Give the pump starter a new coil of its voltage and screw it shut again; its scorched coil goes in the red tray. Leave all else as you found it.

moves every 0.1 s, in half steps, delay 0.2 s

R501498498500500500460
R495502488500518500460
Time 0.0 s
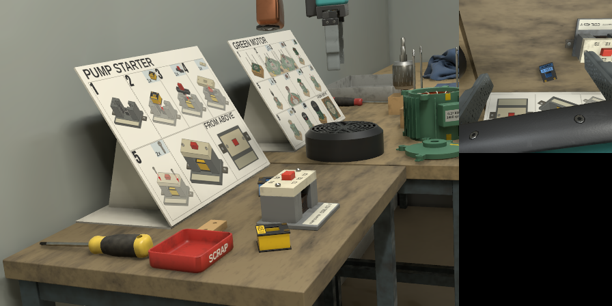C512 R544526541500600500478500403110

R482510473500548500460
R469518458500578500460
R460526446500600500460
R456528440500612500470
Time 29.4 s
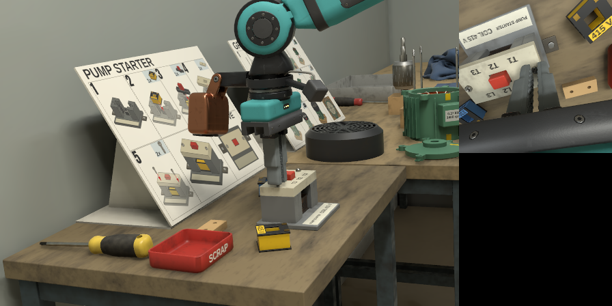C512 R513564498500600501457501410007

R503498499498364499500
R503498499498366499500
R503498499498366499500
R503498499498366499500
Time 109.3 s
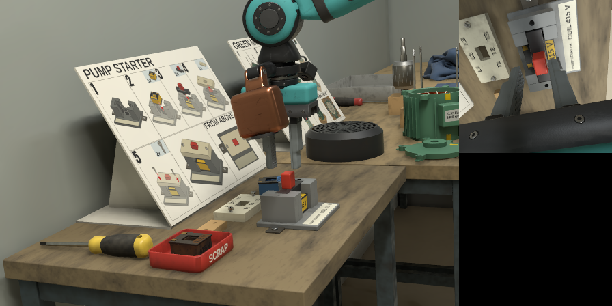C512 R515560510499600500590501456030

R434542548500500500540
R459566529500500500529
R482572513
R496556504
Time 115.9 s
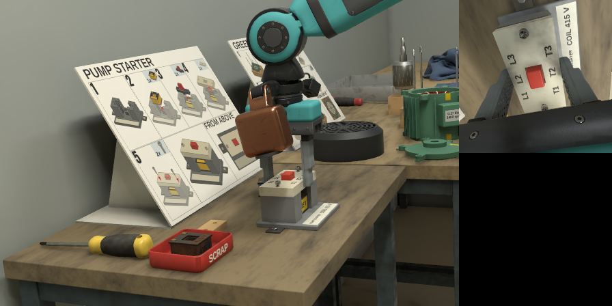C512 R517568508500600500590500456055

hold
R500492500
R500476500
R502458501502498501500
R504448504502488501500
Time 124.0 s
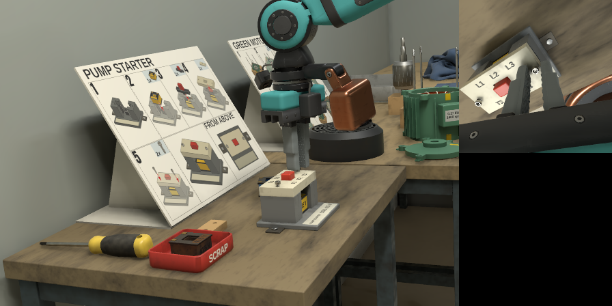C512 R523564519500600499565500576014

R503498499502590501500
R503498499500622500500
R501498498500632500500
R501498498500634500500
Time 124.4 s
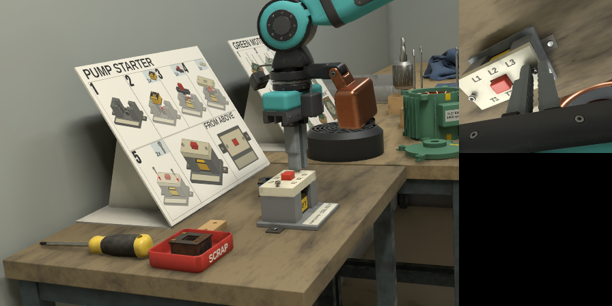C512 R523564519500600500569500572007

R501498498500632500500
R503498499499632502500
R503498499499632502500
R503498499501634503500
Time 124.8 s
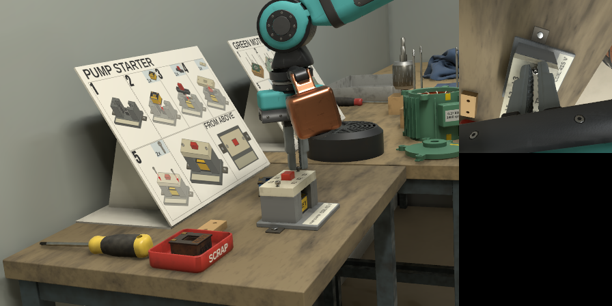C512 R523564519501600500600499497007

R503498499502634501500
R503498499500632500500
R503498499500632500500
R503498499500632500500
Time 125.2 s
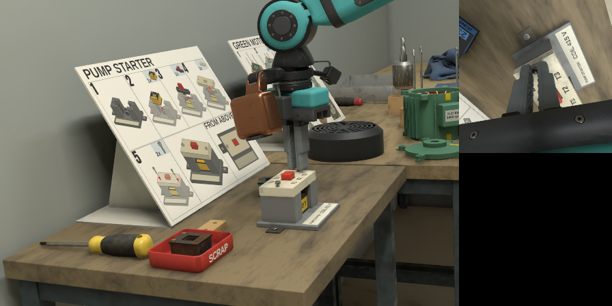C512 R523564519500600500565500424007

R503498499502634501500
R503498499502632501500
R503498499502632501500
R503498499500632500500
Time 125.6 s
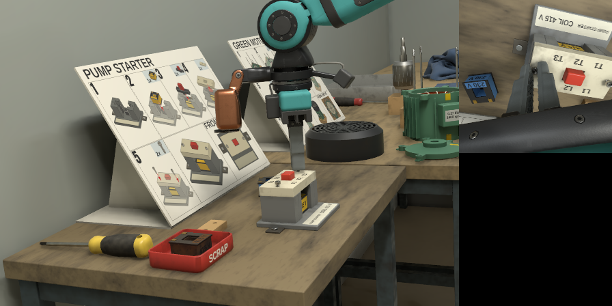C512 R523564519500600500488500401007

R503498499501634498500
R503498499501634498500
R503498499501632498500
R503498499500632500500
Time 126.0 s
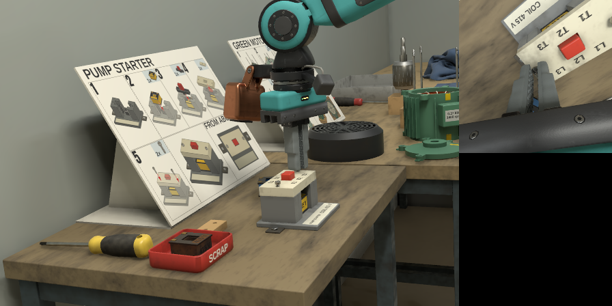C512 R523564519500600500418500442007

R503498499500632500500
R503498499500632500500
R503498499499632497500
R503498499498632499500
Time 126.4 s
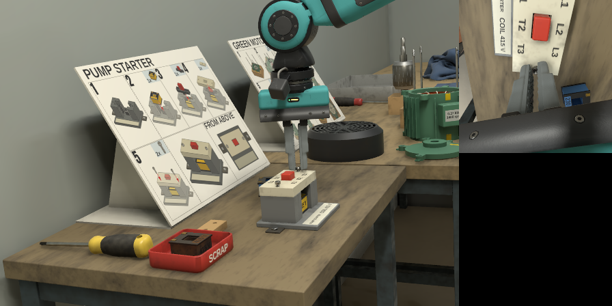C512 R523564519499600500402499522007

R503498499498634499500
R503498499500634500500
R503498499499626497500
R503498499499586497500
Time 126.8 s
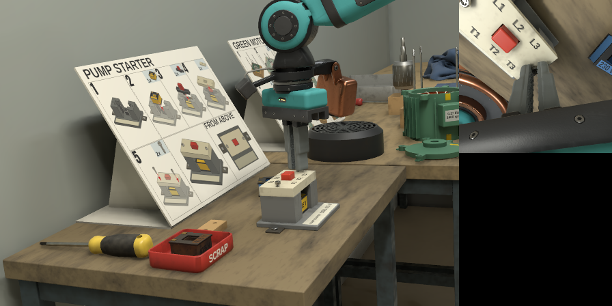C512 R523564519499600500450500587007

R503498499498542499500
hold
hold
hold
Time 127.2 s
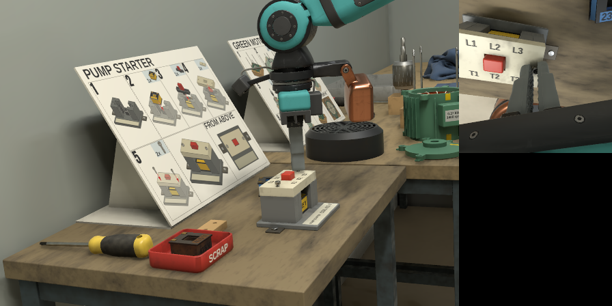C512 R523564519500600500507500600007

R503498499500454500510
R503498499500408500507
R501496498500374500500
R500496500500366500500
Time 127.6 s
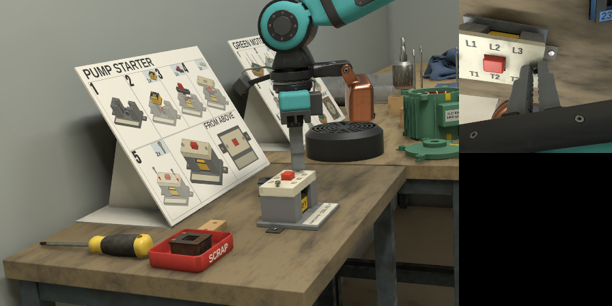C512 R523564519500600500501500600017

R500498500500366500500
R502498501502366501500
R503498499502368501500
R503496499502368501500
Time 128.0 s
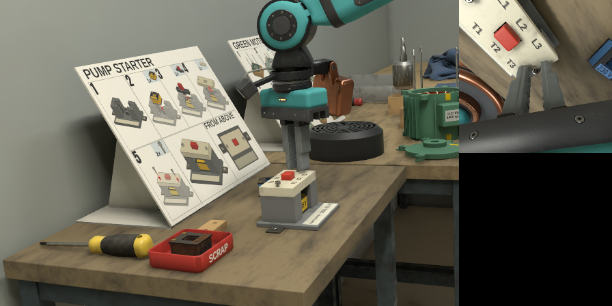C512 R523564519500600499429501570014

R501498498500368500500
R501498498500368500500
R501498498499368502500
R503498499499368502500
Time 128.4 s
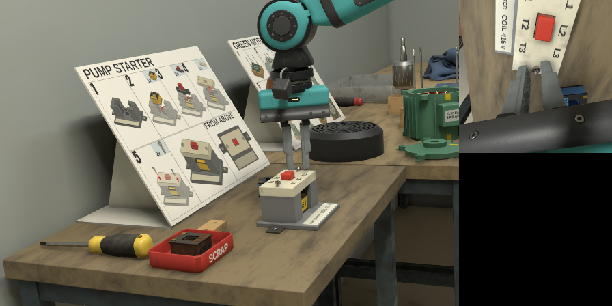C512 R523564519501600500400501495014

R502498501499366502500
R502498501500366500500
R503496499500368500500
R503496499500368500500
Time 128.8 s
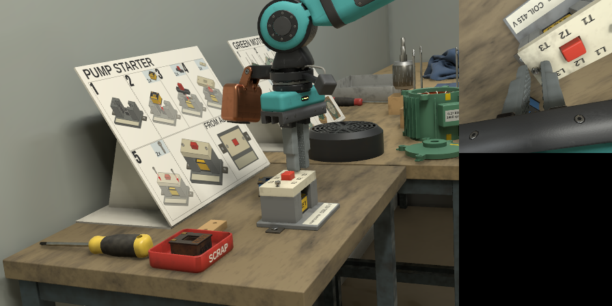C512 R523564519500600500437500423014

R501498498500368500500
R500498500500366500500
R500498500500368500500
R503498499498368499500
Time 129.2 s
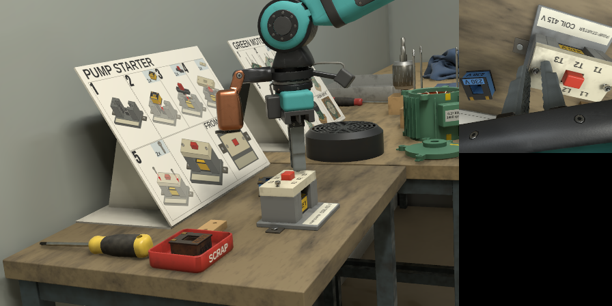C512 R523564519500600501515501401014

R503498499498368499500
R503498499498366499500
R500498500500366500500
R500496500500368500500
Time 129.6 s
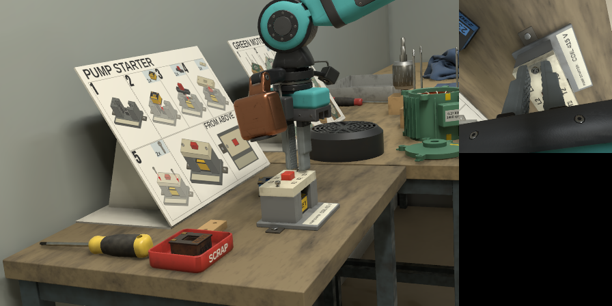C512 R523564519500600500583500444014

R501498498500368500500
R503498499500368500500
R503498499500368500500
R502496501500376500500
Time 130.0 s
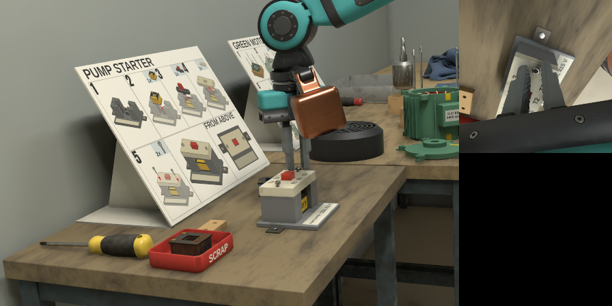C512 R523564519500600500597500524014

R500498500501414498500
R501498498501464498485
R501498498500534500500
R503498499500588500500
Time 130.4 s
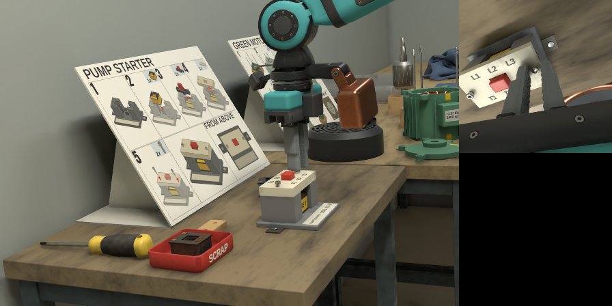C512 R523564519500600500555500584014

R503498499500622500500
R503498499500632500500
R503498499500634500500
R501498498500634500500
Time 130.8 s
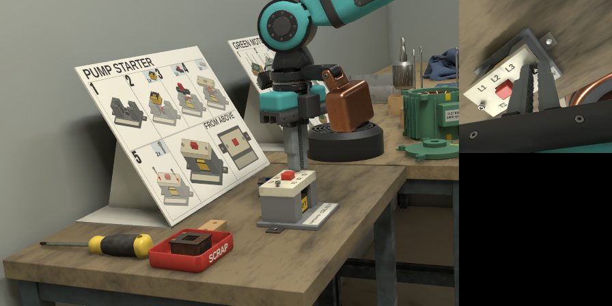C512 R523564519500600500582500557007

R501498498500632500500
R501498498499632502500
R501498498501632503500
R501498498501634503500
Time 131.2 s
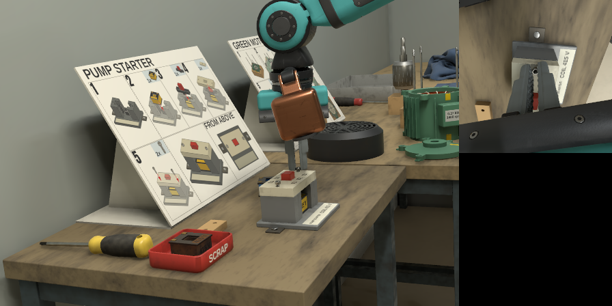C512 R523564519501600500597499477007

R501498498502634501500
R501498498500632500500
R501498498500632500500
R501498498501632503500
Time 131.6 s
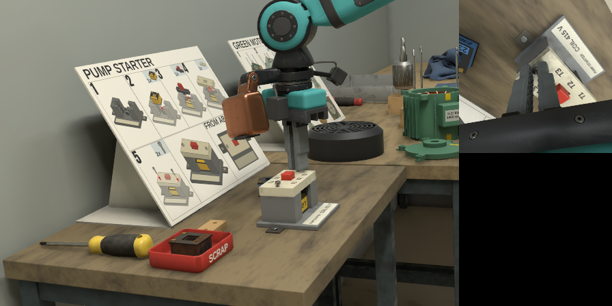C512 R523564519500600500548500412007

R501498498502632501500
R501498498502632501500
R500498500500632500500
R500498500502634501500
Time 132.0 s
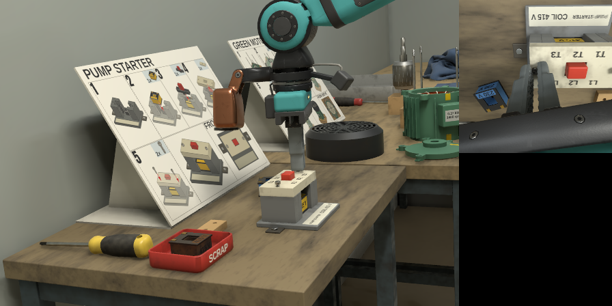C512 R523564519500600500468500405007

R502498501500634500500
R503498499500632500500
R503498499500632500500
R503498499501632498500
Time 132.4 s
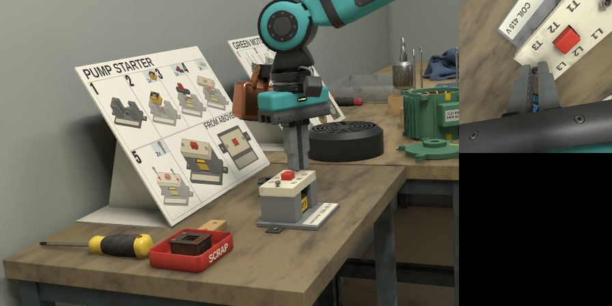C512 R523564519500600500408500461007

R503498499501634498500
R503498499501632498500
R503498499501632498500
R503498499498632499500
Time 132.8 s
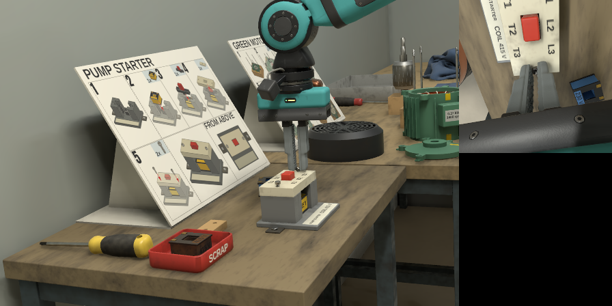C512 R523564519500600500409500541007

R503498499498634499500
R503498499498626499500
R503498499498586499500
R503498499500542500500
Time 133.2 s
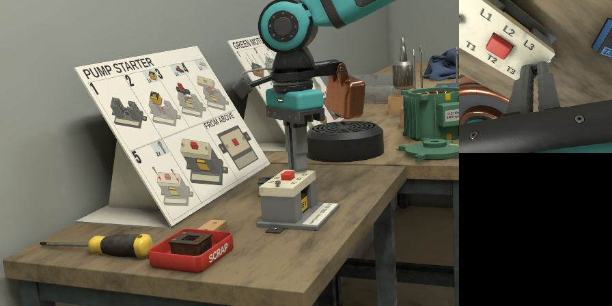C512 R523564519500600500469500595007

hold
hold
hold
R503496499500452500510
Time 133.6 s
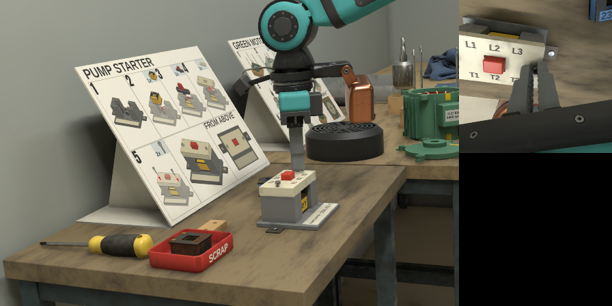C512 R523564519500600500507500600007

R503496499501406498507
R503498499501374498500
R500498500500368500500
R500498500500368500500
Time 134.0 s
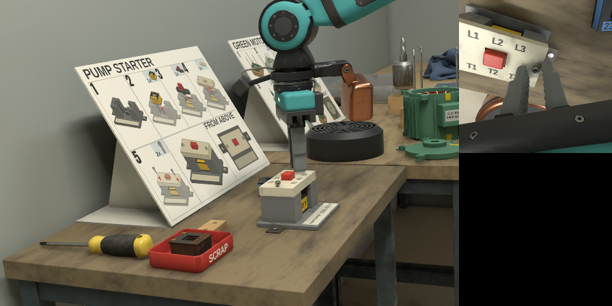C512 R523564519500600500483500599015

R501496498500368500500
R503498499500366500500
R503498499500366500500
R502498501500366500500
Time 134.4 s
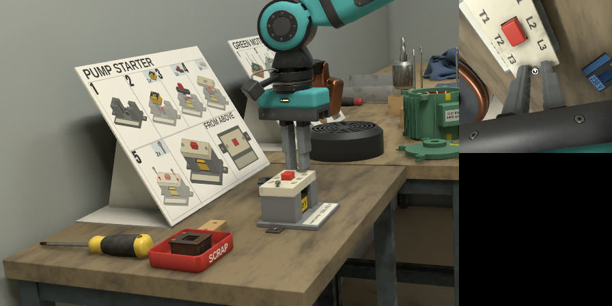C512 R523564519500600500416500554014

R501498498499368502500
R501498498499368502500
R503498499499368502500
R503496499502368501500
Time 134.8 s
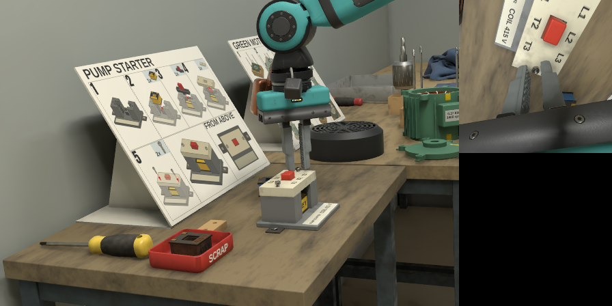C512 R523564519501600500404501474014

R502496501500368500500
R501498498500368500500
R500498500499366502500
R503498499499366502500
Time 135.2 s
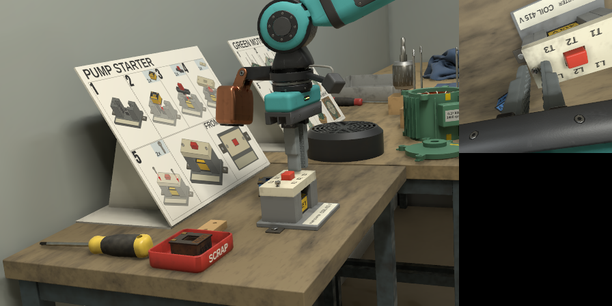C512 R523564519500600501454501411014

R503496499500368500500
R503498499500368500500
R500498500498368499500
R502498501498368499500
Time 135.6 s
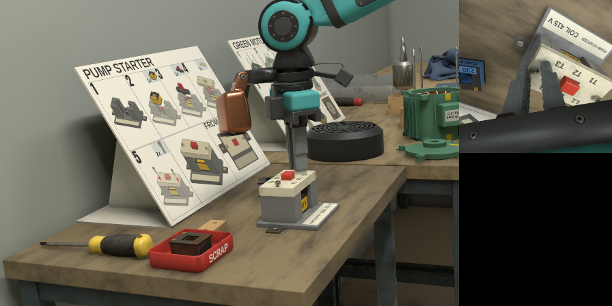C512 R523564519500600500535501406014

R500498500500368500500
R503498499500368500500
R503498499500366500500
R503498499500366500500
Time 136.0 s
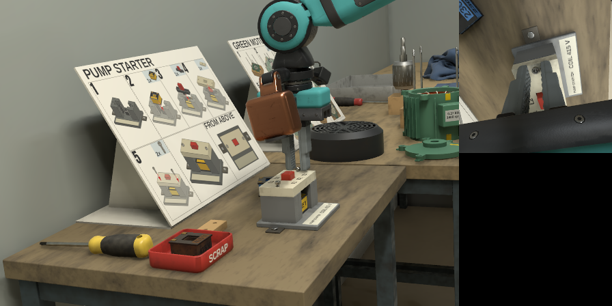C512 R523564519500600500593500463014

R500498500500368500500
R500496500500368500500
R500498500501376498500
R503498499501414498500
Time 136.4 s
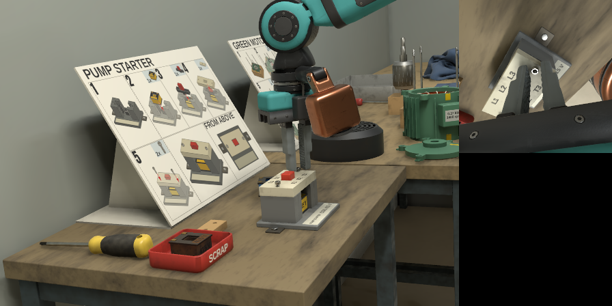C512 R523564519499600500590501544014

R503498499500464500486
R503496499500534500500
R501498498500590500500
R501498498500622500500
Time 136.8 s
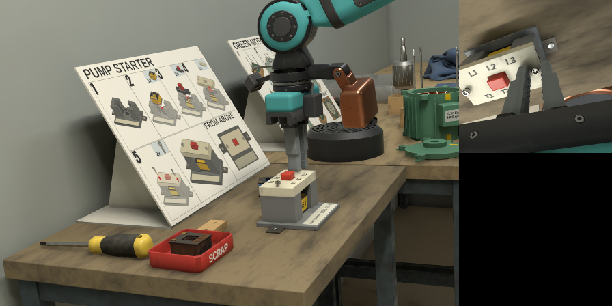C512 R523564519500600500551500586008

R501498498500632500500
R503498499500632500500
R503498499500632500500
R503498499500632500500
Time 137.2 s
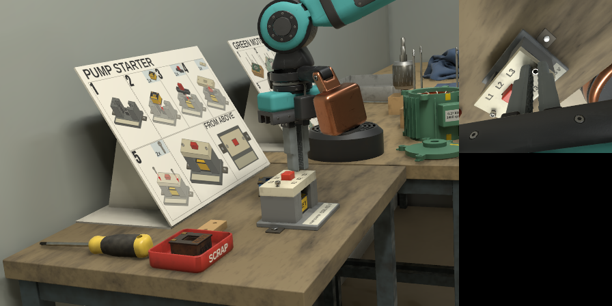C512 R523564519500600500593500538007

R503498499500634500500
R503498499500634500500
R503498499500632500500
R503498499502632501500
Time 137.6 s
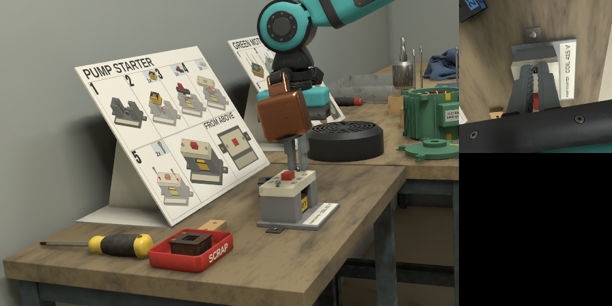C512 R523564519500600500590500457007

R503498499502632501500
R503498499502634501500
R503498499500634500500
R503498499500632500500
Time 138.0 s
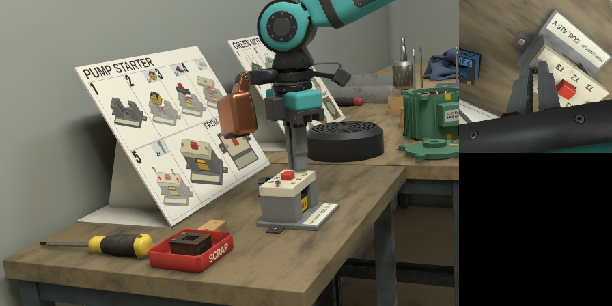C512 R523564519500600500529500404007

R503496499500632500500
R503498499502632501500
R503498499501632498500
R503498499501632498500
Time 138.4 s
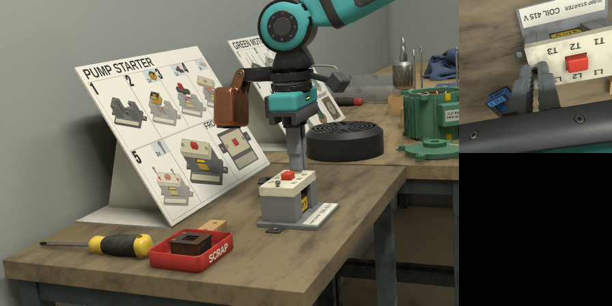C512 R523564519500600499449499414007

R503496499501632498500
R503496499501634498500
R503498499501634498500
R503496499500632500500
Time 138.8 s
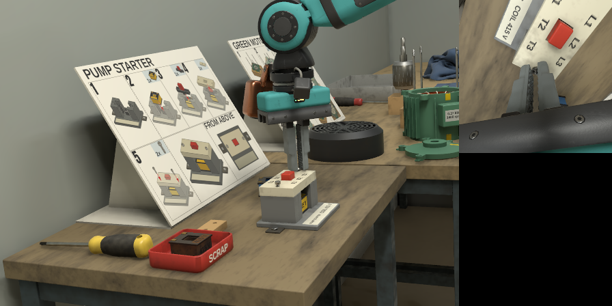C512 R523565519500600500402500480007

R503496499500632500500
R503496499500632500500
R503498499498634499500
R503496499498632499500
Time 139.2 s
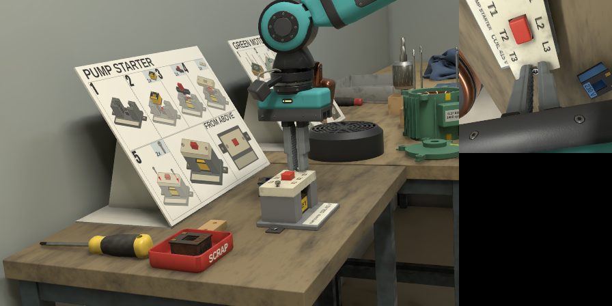C512 R523565519499600500419499559007

R503496499498626499500
R503496499499586497500
R503496499498542499500
hold
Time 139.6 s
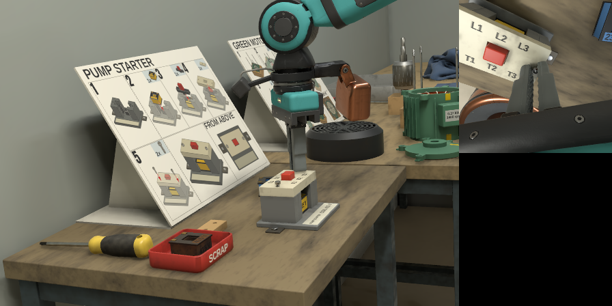C512 R523565519499600500489500599007

R503496499500502500500
hold
hold
R503496499500454500510
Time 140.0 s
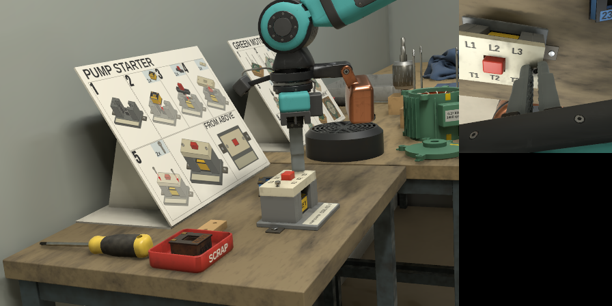C512 R523565519500600500507500600007

R503496499500406500507
R503496499500374500500
R500498500500366500500
R500500500500366500500
